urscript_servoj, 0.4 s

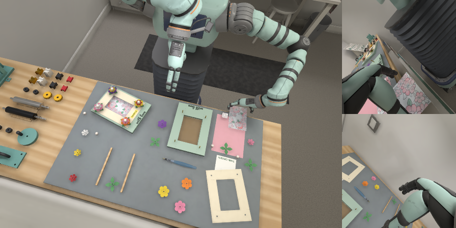R joints 136 35 -90 85 -112 95 -131, 476 53 415, 0 0 -100, 100 0 0, 81, tips 13 -10 103, 18 89 104, 3 90 105. L joints -12 74 1 114 131 -84 -55, 285 367 33, 0 0 -100, -1 100 0, 81, tips 13 18 99, 17 -95 102, 3 -97 101. Torso joints 278. Base. Camera 866 120 911, -46 -9 -88, -25 97 4
servoj([2.3705, 0.6175, -1.5688, 1.4808, -1.9464, 1.6578, -2.2782]) # right
rq_move(0) # right
set_thumb([0.013, -0.010, 0.103]) # right
set_index([0.018, 0.089, 0.104]) # right
set_middle([0.003, 0.090, 0.105]) # right
servoj([-0.2061, 1.2955, 0.0097, 1.9890, 2.2840, -1.4679, -0.9535]) # left
rq_move(0) # left
set_thumb([0.013, 0.018, 0.099]) # left
set_index([0.017, -0.095, 0.102]) # left
set_middle([0.003, -0.097, 0.101]) # left
set_torso([0.278])
set_base([0.000, 0.000, 0.0000])

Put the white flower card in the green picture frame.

servoj([-0.2034, 1.2566, -0.0257, 1.9690, 2.2345, -1.4555, -0.9722]) # left
set_index([0.018, -0.098, 0.099]) # left
set_base([0.000, 0.000, 0.0004])
